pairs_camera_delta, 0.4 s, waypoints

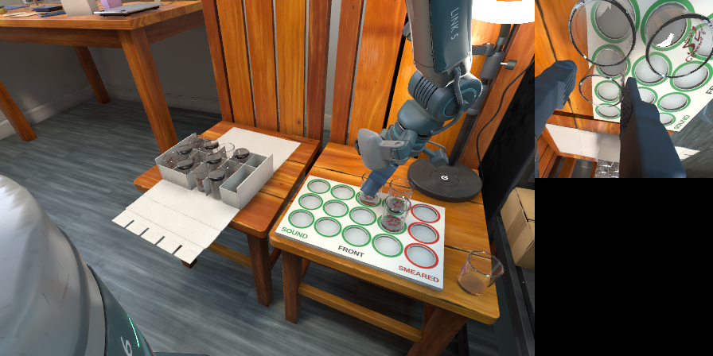R 226 22 619, -18 65 74, -58 54 -61, 56. Base. Camera 901, -7 -78 -62

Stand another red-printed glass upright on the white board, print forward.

position x=-9 y=-28 z=-23 rotation rx=-1.0 ry=+1.5 rz=+1.4 | base forward=+0 left=+0 turn_left=+0.0
